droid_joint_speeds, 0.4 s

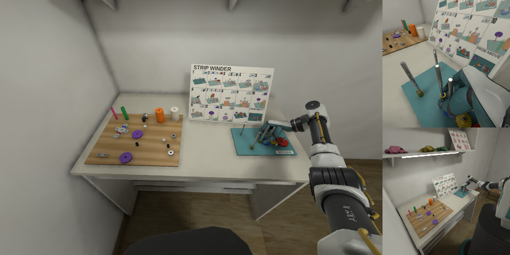R joints 42 42 51 83 -92 -29, 508 -426 37, -24 58 -78, 93 38 0, 9, tips 16 29 124, 15 62 125, 7 44 63, -10 42 57, -22 42 52. Torso joints 317. Base. Head -8 43. Camera 101 -17 598, 68 -10 -72, -14 -99 0

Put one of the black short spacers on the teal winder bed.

[-0.05, 0.09, 0.27, 0.11, -0.05, 0.23, 0.91, 0.000, 0.004, 0.000, 0.000, 0.005, 0.000, 0.000, -0.001, 0.024, 0.001, -0.004, 0.016, -0.001, -0.006, 0.014, 0.000, 0.000, 0.000, 0.000, 0.00, 0.00]
